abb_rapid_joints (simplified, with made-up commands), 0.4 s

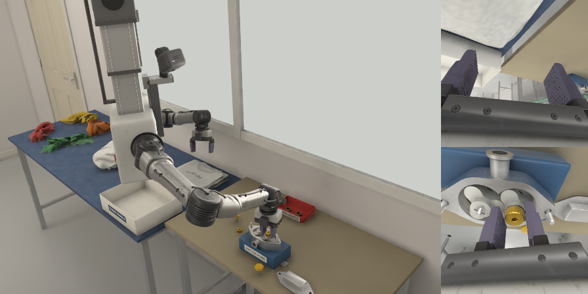R joints 75 73 -95 104 81 -73 167, 451 -439 119, 0 0 -100, 72 -69 0, 29. L joints 33 57 -39 136 85 -95 117, 326 221 190, -13 -32 -94, 79 -61 9, 94. Torso joints 425. Base. Camera -3 -1705 1173, 19 87 -45, 97 -25 -6
T_ROB_R: MoveAbsJ [75.1,72.7,-94.9,104.3,80.8,-72.8,167.1], v10, fine, tool0;
T_ROB_R: g_MoveTo 29.3;
T_ROB_L: MoveAbsJ [32.8,57.4,-39.0,136.2,85.1,-94.7,117.2], v10, fine, tool0;
T_ROB_L: g_MoveTo 94.0;
Set_torso [424.6];
Set_base [0.0,0.0,0.0];

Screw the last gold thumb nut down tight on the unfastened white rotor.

T_ROB_R: MoveAbsJ [81.8,73.6,-96.9,110.1,82.7,-77.0,151.6], v150, fine, tool0;
T_ROB_R: g_MoveTo 38.3;
T_ROB_L: MoveAbsJ [33.0,57.5,-38.9,136.3,85.4,-94.9,117.3], v10, fine, tool0;
Set_torso [422.7];
